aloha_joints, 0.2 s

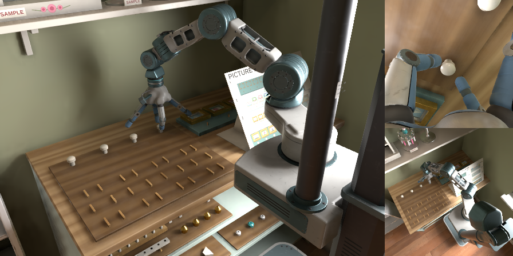R joints 25 -50 49 77 0 54 43, 637 134 50, 0 0 -100, 95 -30 0, 42, tips 0 -30 158, 124 0 138, 0 30 158, -124 0 138. Torso joints 546. Base. Camera -375 694 645, 72 -51 -48, -59 -80 -4
[0.434, -0.881, 0.857, 1.349, 0.003, 0.940, 0.749, 0.26, 0.000, -0.030, 0.158, 0.124, 0.000, 0.138, 0.000, 0.030, 0.158, -0.124, 0.000, 0.138, 0.546, 0.000, 0.000, 0.000]

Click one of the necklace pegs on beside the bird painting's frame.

[0.435, -0.882, 0.870, 1.356, 0.003, 0.918, 0.749, 0.26, 0.000, -0.030, 0.158, 0.124, 0.000, 0.138, 0.000, 0.031, 0.158, -0.124, 0.000, 0.138, 0.546, 0.000, 0.000, 0.000]
